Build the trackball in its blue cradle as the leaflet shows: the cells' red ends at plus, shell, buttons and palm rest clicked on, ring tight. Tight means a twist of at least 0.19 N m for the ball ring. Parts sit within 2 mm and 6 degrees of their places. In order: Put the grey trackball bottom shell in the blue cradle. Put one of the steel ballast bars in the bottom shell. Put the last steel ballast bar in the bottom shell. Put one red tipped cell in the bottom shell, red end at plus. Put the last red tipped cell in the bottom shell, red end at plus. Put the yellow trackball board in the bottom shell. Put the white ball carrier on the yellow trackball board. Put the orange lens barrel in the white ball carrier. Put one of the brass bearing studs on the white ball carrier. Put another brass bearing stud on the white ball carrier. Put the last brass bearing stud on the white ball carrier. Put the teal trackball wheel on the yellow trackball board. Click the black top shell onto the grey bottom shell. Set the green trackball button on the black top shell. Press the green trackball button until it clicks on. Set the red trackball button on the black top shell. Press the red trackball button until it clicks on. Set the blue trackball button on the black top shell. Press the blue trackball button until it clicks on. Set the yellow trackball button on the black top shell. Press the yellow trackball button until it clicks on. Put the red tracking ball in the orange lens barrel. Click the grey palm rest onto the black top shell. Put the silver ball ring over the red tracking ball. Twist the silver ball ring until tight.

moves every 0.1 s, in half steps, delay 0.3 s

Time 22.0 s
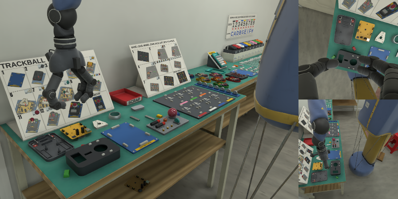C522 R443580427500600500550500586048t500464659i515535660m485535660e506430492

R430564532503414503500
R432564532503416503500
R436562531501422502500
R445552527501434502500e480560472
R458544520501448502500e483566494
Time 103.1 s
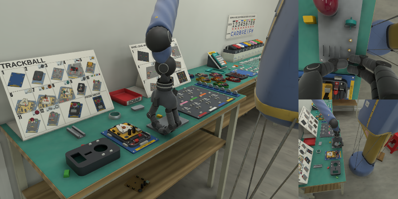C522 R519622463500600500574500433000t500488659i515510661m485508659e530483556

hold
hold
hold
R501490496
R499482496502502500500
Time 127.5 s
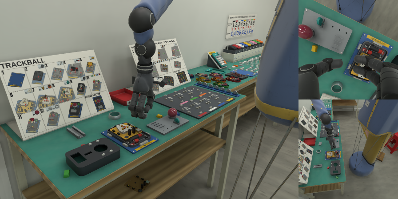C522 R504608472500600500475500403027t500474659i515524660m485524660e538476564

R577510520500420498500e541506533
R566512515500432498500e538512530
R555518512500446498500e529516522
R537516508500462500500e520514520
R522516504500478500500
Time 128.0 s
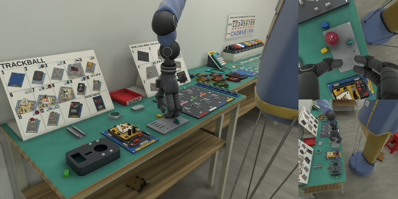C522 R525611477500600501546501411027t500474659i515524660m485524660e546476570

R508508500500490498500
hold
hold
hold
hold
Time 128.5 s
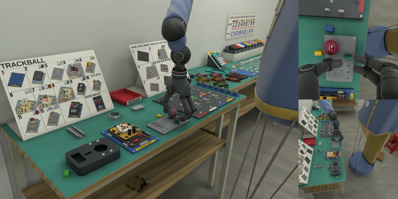C522 R534616480500600500572500430027t500475659i515524660m485524660e550479573

hold
hold
R500498498
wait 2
R500504498
R500510498
R500518498
R500522498
hold
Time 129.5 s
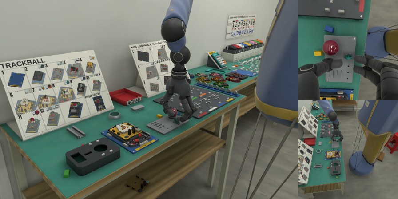C522 R534616480500600501572500430027t500475659i515524660m485524660e550480573

R501502496
Rt500505500i500496500m500496500
Rt500506500i500495500m500495500
Ri500495500m500495500
Rt500503500i500495500m500495500
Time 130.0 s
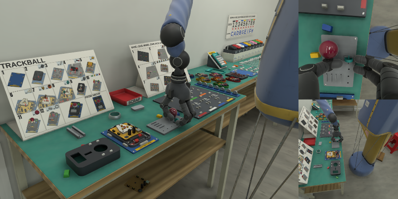C522 R534620480501600501572500430027t500475659i515524660m485524660e549483573

Rt500498500i500495500m500495500
Rt500499498i500500499m500500499
Rt500502498i500499499m500500499
Rt500505497i500499498m500499498
Rt500504499i500498499
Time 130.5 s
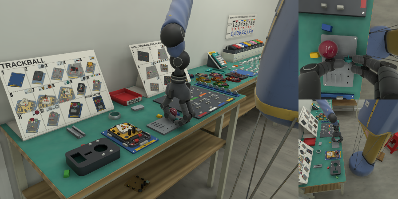C522 R534620480500600501572500430016t500479659i515518660m485517660e550483573

Rt500504499i500496499m500497500
Rm500498500
Ri500495498m500498500
Rt500505498i500494498
R500494498
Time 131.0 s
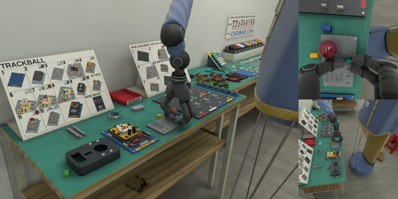C522 R534620480500600501572500430014t500480658i515519660m485515658e550483573

R500482498m500499500
R499468496i500493497
R483462485
R463462474
R437468457e454474463
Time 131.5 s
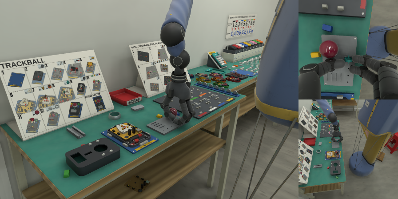C522 R533618480500600500571500430013t500481659i515519661m485513658e550481573

R417472444e439476449
R409478437e434480442
R407484437e439492441
R407490437500500502500e443498442
R408496439e445500440
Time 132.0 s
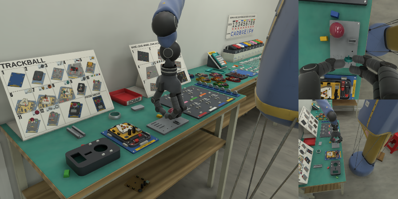C522 R518609470501600500571500430013t500481659i515519661m485513658e535474561

R415500445
R431510453
R453514467
R474516481
R490508491
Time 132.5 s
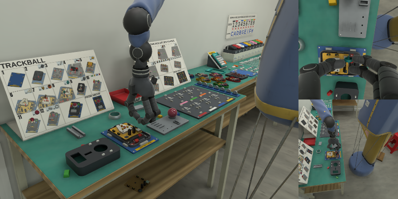C522 R493608454501600500571500430013t500481659i515519661m485513658e520474544

hold
hold
R500504500500506502500
R498510500500510500500
R500510500500508500500
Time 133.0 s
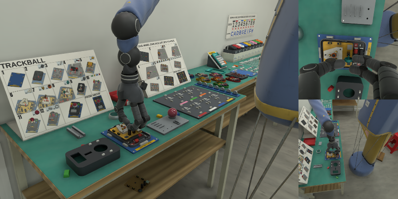C522 R488611451500600500571500430013t500481659i515519661m485513658e518476541

R500506498
R500506498
R500506498
hold
hold
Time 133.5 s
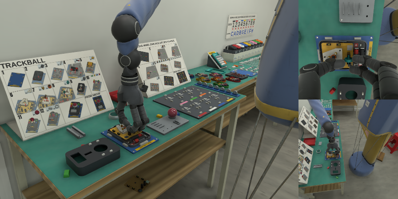C522 R488614451500600500568500426013t500481659i515519661m485513658e518479542

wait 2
Rt500502499i500496498
Rt500501500i500499500
Rt500498500i500502500m500502500
Rt500497500i500503500m500503500
Rt500495500i500505500m500505500
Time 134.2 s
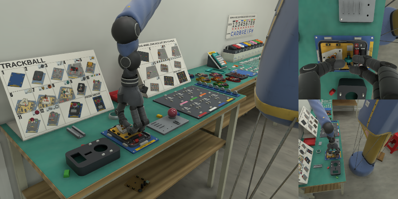C522 R488615451500600500568500426013t500481659i515519661m485513658e518480542

Ri500503500m500507501
Rt500498500
Ri500500499m500504501
Ri500499499
hold
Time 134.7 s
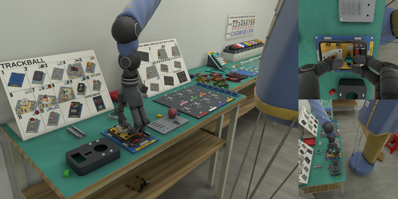C522 R488615451500600500568500426023t500476659i515523661m485520659e518480542

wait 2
Rm500501501
R501496496
R501486496
R502468499
R498458493t500492500i500508500m500509500
R490464483t500486504i500517507m500517507
R482474475t500483512i500519516m500519516
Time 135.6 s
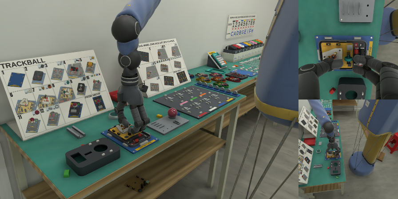C522 R488613451500600500568500426024t500476659i515523660m485522660e518479542

R475480469t500475517i500525516m500525516
R474486466t500472512i500526509m500526509
R474492466t500477505i500521503m500520502e479496468
R474494466m500512500
R474494466
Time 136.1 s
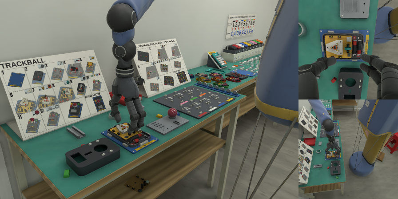C522 R483605445500600500568500426078t500450674i515550677m485550677e516474539

R474496464t500499500
R474496464
R474498464
R472498466
R472500466
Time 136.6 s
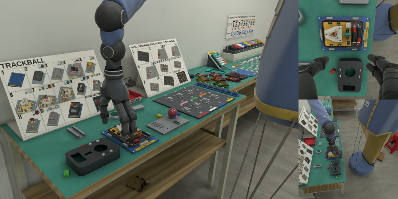C522 R475604437500600500568500426111t500432677i515566678m485566678e510473529

R474502464502498500500e479502460
R474504466e481500462
R474504464
R475508467
R474510466
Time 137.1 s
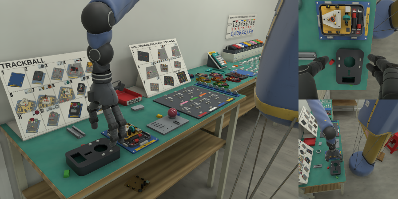C522 R467605427500600501568500427112t500432677i515566678m485566678e504474517

R478514472
R485518478
R489516485
hold
hold
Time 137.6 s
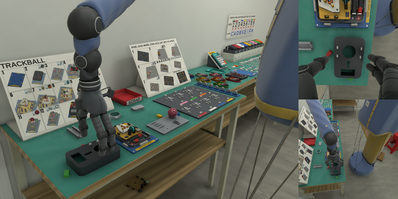C522 R461609419501600501568500427112t500432677i515566678m485566678e500478509

hold
hold
R502506499
R503514497
R503520497
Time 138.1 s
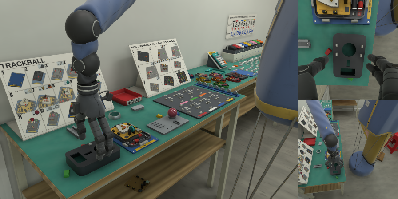C522 R460610418500600501568500427112t500432677i515566678m485566678e500479508

R500522498
R500520498
R500516498
R502510499
hold
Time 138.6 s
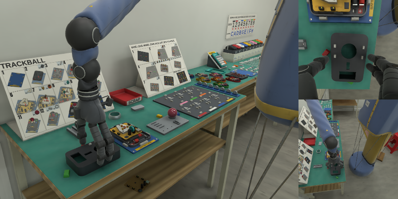C522 R460615418500600501568500427112t500432677i515566678m485566678e499482507

hold
Rt500506500i500495500m500495500
Rt500514500i500487500m500488500
Rt500512500m500488500
Rt500497500i500499500m500499500
Rt500506500i500494500m500493500
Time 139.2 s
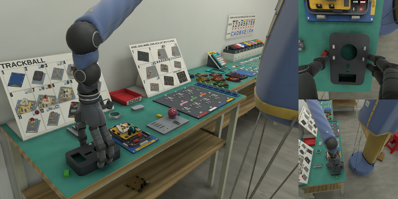C522 R460617418500600501568500427106t500435677i515564678m485563678e499484507

Rt500517500i500486500m500486500
Rt500527499i500480500m500480500
hold
Rt500528498i500478499m500478499
Rt500528497
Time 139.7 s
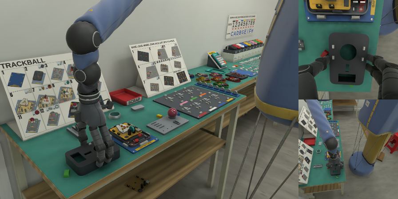C522 R460617418500600501568501427098t500438677i515559678m485559678e499484507

hold
R500496498
R500486498
R502474499500498500500
R508466508500488500500
R515462520500474500500
R526460536500452500500
R537460551500434500500
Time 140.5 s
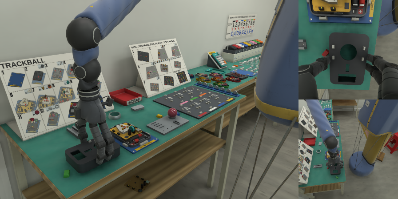C522 R461613419500600501570500428097t500439677i515559678m485559678e500482508

R544462561498424500500e531438557
R549466566500418498500
R549468566500414498500
R549472566500414498500
R547478566500416498500e540450554
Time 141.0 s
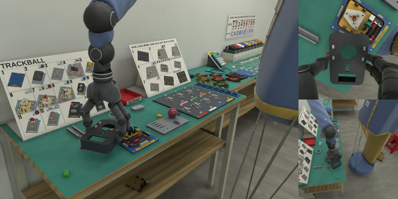C522 R469603432499600500597501477097t500439677i515559678m485559678e505469519

R546484561500420498500e539456549
R540492554500432498500e533470540
R531502541500446500500e526484534
R518516525500464500500e513504520
R512530511500482498500e501522511
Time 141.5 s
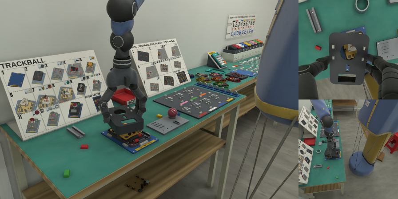C522 R483598452499600500582501558097t500439677i515559678m485559678e517452535

R505536503e494530500
R500532498
R500518498
hold
hold
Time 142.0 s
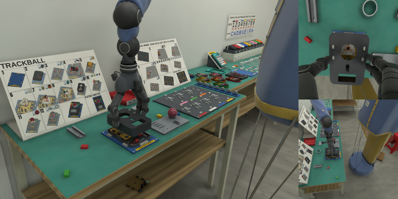C522 R486605456500600500570500571097t500439677i515559678m485559678e518455538

R501498496
hold
hold
R500502498
R500506498500500502500
R500510498
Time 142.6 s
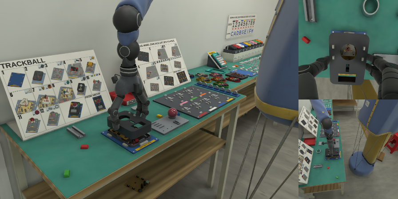C522 R486607456500600500570500571097t500439677i515559678m485559678e518457537

R500512498
R501512496
R501510496
R500510498
R500510498
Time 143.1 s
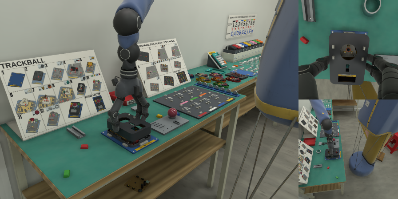C522 R486610456499600500570501571097t500439677i515559678m485559678e517460537

R502506499
hold
hold
R501500496
hold
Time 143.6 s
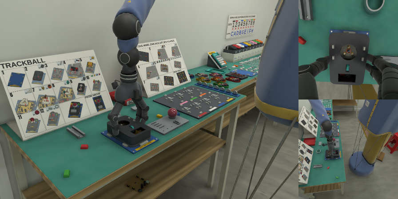C522 R486613456499600500570501571097t500438677i515559678m485559678e517462537

R500506498
R500510498
R500514498
R500518498
R500518498
hold
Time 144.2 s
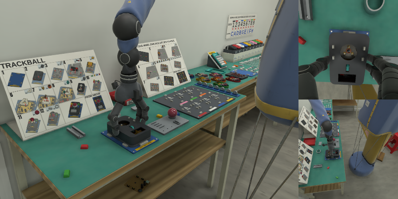C522 R486613456499600500570501571097t500439676i515559678m485559678e516462537

hold
R502510499
R502502499
R502496499
R502492499
hold
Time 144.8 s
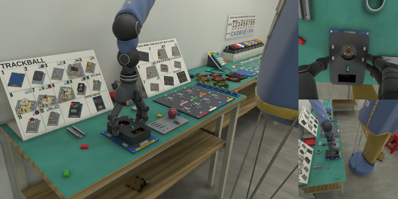C522 R486613455499600500570501571097t500439676i515559678m485559678e516462537

R501492496
hold
hold
R500496498
hold
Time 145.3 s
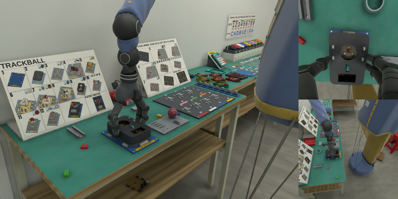C522 R486612456499600500570501571097t500439676i515559678m485559678e517462538

R500500498
R500502498
hold
hold
Rt500514500i500488500m500488500
Rt500499500i500499500m500499500
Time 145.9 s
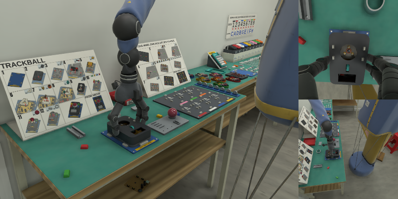C522 R486613456499600500570501571097t500439676i515559678m485559678e517462537

Rt500499500i500502500m500502500
Rt500498500i500503500m500503500
Rt500497500i500504500m500504500
Rt500493500i500507500m500507500
Rt500494500
Rt500497500
Rt500501500m500501500
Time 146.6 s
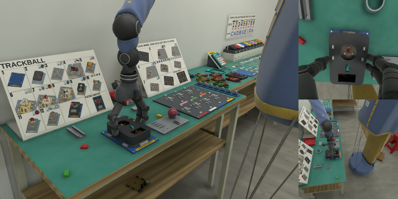C522 R486613456499600500570501571106t500434676i515563678m485563678e517462538

Rt500501500
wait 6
R500484498
R500464498
R495454486500502500500t500509500i500491500m500491500
R483458471500508500500t500512500i500488500m500488500
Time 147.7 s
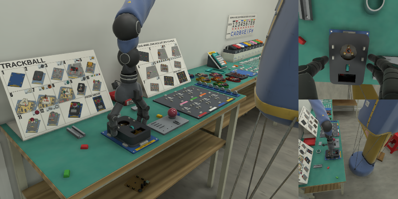C522 R486613456499600500570501571114t500431676i515567678m485567678e517461538

R470470455500514498500t500511500i500488500m500488500e478488463
R461486444500516498500t500506500i500488500m500488500e470500455
R458498440500516500500t500504500i500488497m500488497e467512450
R458502438500518500500t500505500i500488492m500488492
R458504440502518500500t500507500i500487485m500487485
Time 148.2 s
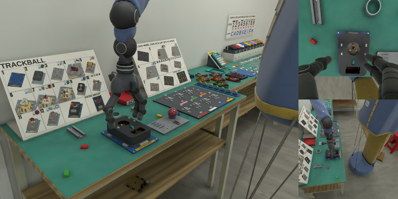C522 R482603450499600500574501567093t500441676i515557678m485557678e515456534

R459508442502518500500t500511494i500488486m500488486
R460512440500518502500t500512489i500489491m500489491
R460514440500518502500t500512485i500489496m500490496
R460514440500516502500t500512488i500494499m500494499
R458516440500516502500t500509493i500495500m500495500
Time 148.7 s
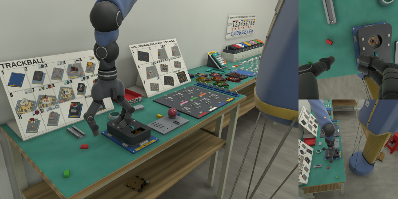C522 R470605434500600500585500553061t500451675i515536664m485535664e506461519

R458516440500518500500t500506498i500495500m500495500e475528438
R460518440500518500500t500504500m500495500
R462520441501516502500t500504500
R461522443501516502500t500506500
R461524444500516502500t500504499
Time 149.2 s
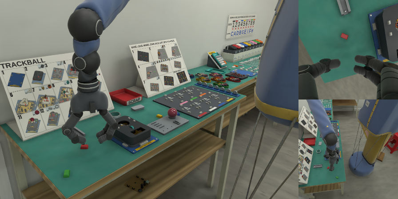C522 R459609418500600500592500538033t500469659i515525660m485525660e499469503

R463528445500516502500t500505499i500497499m500498499
R469528453500514502500t500500499i500499500m500499500
R480526466500510502500t500502499i500497499m500498499
R490518483501506502500t500501500i500501500m500501500
R498508493t500501501
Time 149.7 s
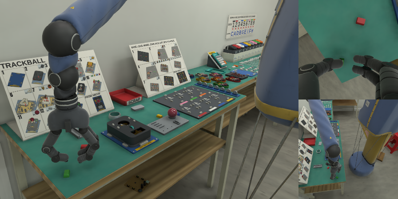C522 R447616403500600500597500523023t500476658i515522660m485521660e494479486

R500498498500500502500
hold
hold
R502498500
hold
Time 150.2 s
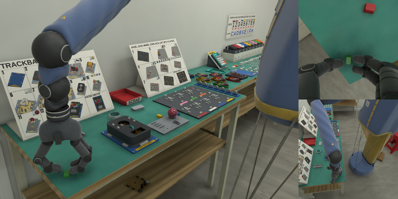C522 R444621398500600501598500518022t500477658i515521660m485521660e493483481

R501498502
hold
R502498500
hold
hold
R502502499
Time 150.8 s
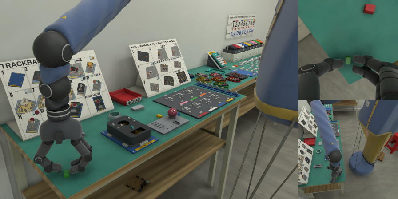C522 R444621398500600500598500518022t500477658i515521660m485521660e493483481

R502508499
R502516499
R500518498
R500510498
hold
hold
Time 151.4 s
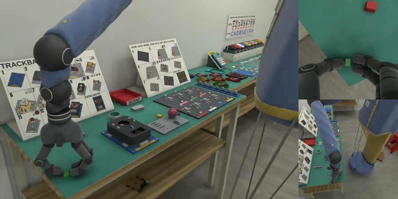C522 R444624398500600500598500518022t500477658i515521660m485521660e493485481

Rt500505500i500495500m500495500
hold
hold
Rt500503500i500495500m500495500
Rt500503500
Rt500499500i500495500m500495500
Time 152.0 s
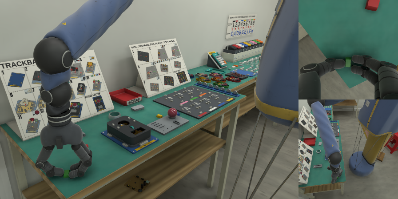C522 R444624398500600500598500518013t500482658i515517660m485517660e493486480

Rt500500499i500500499m500499499
Rt500503497i500498498m500498498
Rt500506497i500498498m500498498
Rm500497498
Rt500506497i500496498m500496498
Rm500495498
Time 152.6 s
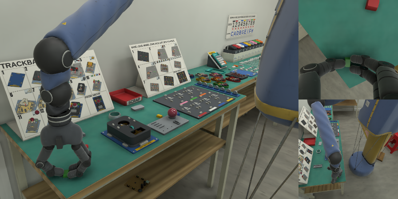C522 R444624398500600500598500518010t500482658i515515659m485515660e493486480

Ri500495498
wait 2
R502488499
R503478503500498500500
R510470517500494500500
R522468535500492500500
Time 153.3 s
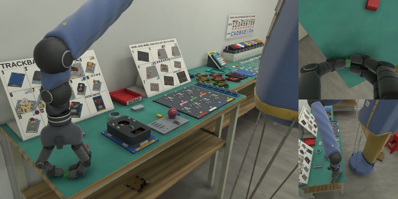C522 R444624398500600500598500518010t500482658i515515660m485515660e493486480

R536464561500486500500
R550466585500480500500
R557468599500476500500
R560472602500476498500e533454595
R560474602500476498500
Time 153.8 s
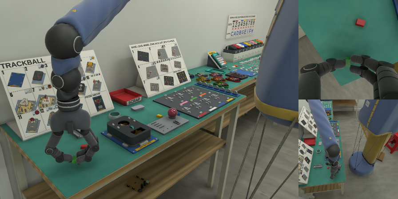C522 R452615411499600500596501529010t500482658i515515660m485515660e496476496

R561476600500474498500
R561480600500474498500
R559482600500474498500e551468590
R560486602501476496500e554468586
R559490600501476496500e556474580
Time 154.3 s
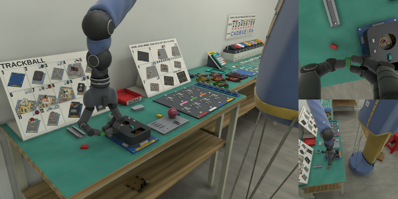C522 R468609440498600500586502551010t500482658i515515660m485515660e507465523

R554496588500478498500e555482576
R547502574500480498500e549492566
R532506552500486498500e534498544
R519512530500492500500e519504523
R509508513e508506510
